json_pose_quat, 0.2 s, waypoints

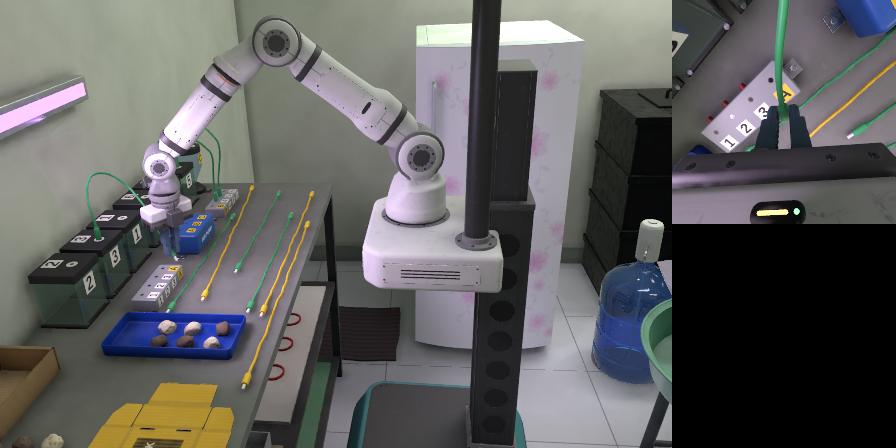R 636 143 889, 7 -5 -100, -58 -82 0, 11. Base. Camera 7 1367 1518, 17 -90 -41, -99 -16 -5
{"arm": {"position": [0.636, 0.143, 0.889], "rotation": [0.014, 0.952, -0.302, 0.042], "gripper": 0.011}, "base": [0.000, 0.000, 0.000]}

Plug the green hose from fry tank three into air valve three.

{"arm": {"position": [0.651, 0.170, 0.892], "rotation": [0.060, 0.937, -0.285, 0.192], "gripper": 0.000}}
